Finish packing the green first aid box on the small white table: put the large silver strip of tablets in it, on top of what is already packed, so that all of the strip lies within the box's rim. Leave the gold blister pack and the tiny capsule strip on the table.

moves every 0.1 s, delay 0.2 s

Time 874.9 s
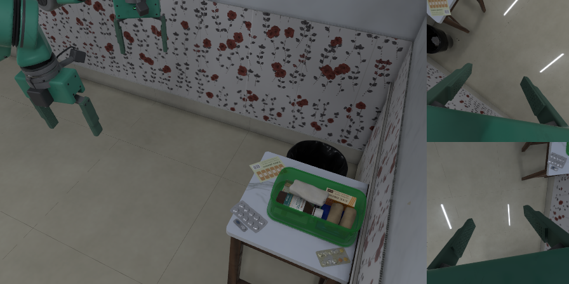C544 R425627390510599505595492470104e332601400 L452622464502599490400501492104e379600515

hold
B500502496
B500508485
B501516470
B502525455
B503531443
B504537433
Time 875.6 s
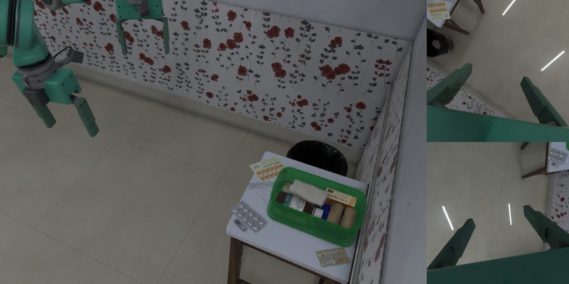C544 R423627391511599505593492463104e331601408 L456622463501599490400501499104e386600520

B505540427
B505542424
B505541424
B505539427
B504535435
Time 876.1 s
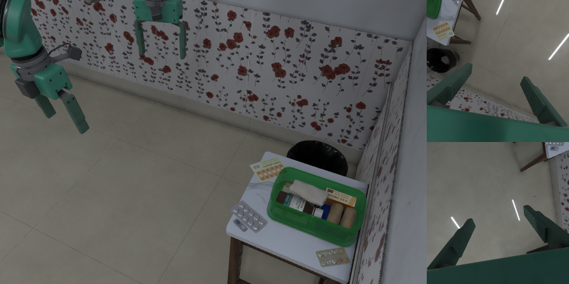C544 R417627397512599502579492439104e333601436 L469622457498599490404501527104e415600530

B503530444
B502523457
B502515471
B501507487
hold
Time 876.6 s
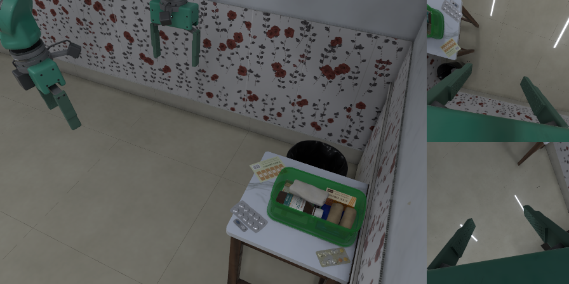C544 R415627401512599500568492427104e339601455 L476622452496599490409501542104e437600532

hold
hold
hold
hold
hold
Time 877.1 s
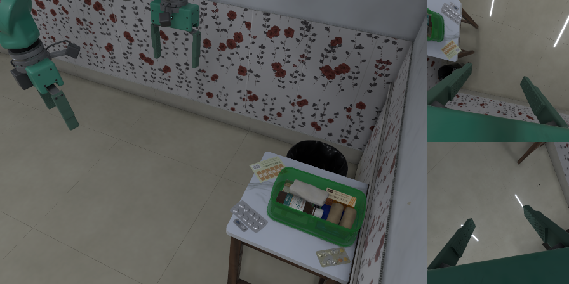C544 R415627400512599500568492427104e339601456 L476622451496599490409501542104e437600532

hold
L502504497499498500500
L505509493497496500497
L510516485495493499500
L514523478492489499493
L518529472490486498500
